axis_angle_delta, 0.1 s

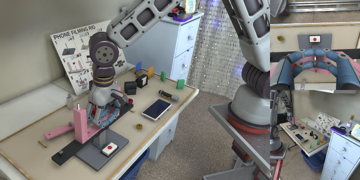R 844 -40 953, 0 0 -100, 79 62 0, 0, tips 19 -8 130, 18 6 130, -18 12 131, -18 -13 130. Base. Camera 940 519 1429, -28 -80 -52, -96 28 7

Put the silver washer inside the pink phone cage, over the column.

position: 0.0 0.0 -0.3; thumb: 0.0 0.1 0.0; index: 0.0 -0.1 -0.1; middle: 0.0 -0.3 -0.1; ring: 0.0 0.3 -0.2
base: 0.0 0.0 0.0
